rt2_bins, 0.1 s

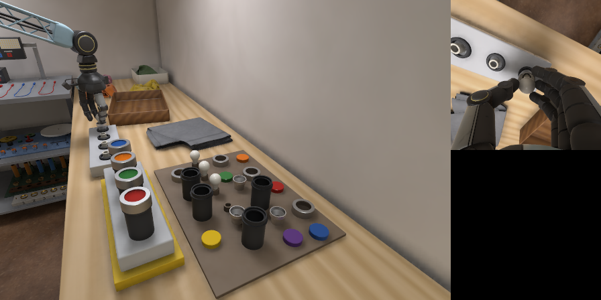R 805 68 914, 1 0 -100, 60 80 0, 30, tips 0 -25 175, 30 19 177, 0 28 179, -30 19 177. Camera -123 -554 1279, 88 9 -46, 11 -99 2

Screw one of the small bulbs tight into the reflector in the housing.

0 128 128 128 128 128 97 230 128 127 128 128 128 128 128 129 128 128 128 128
